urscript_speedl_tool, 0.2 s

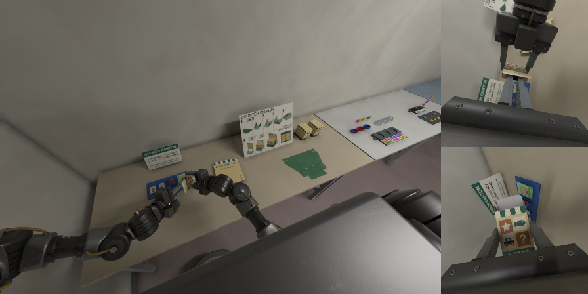R -152 668 365, -76 50 41, 23 80 -56, 60. L -185 626 295, 31 49 81, 21 80 -57, 10. Base. Camera 1634, 0 75 66, 100 0 0

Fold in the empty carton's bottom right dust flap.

speedl(in_tool([0.024, -0.007, -0.014, 0.00, 0.05, -0.70]), a=5) # right
rq_move(121) # right
speedl(in_tool([0.025, 0.069, -0.024, 0.05, 0.13, 0.46]), a=5) # left
rq_move(232) # left
set_base([0.000, 0.000, 0.00])
